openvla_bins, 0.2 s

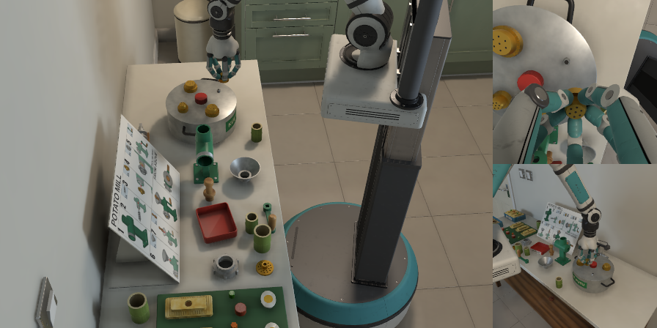R -77 -303 1968, 0 71 70, 72 49 -49, 21, tips 0 -17 146, 18 -5 147, 11 16 147, -12 16 147, -18 -5 147. Base. Camera 1380, 1 -71 -71

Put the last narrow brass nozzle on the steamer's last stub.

116 112 137 128 111 111 11 128 128 128 128 128 128 128 128 128 128 128 128 128 128 128 128 128 128
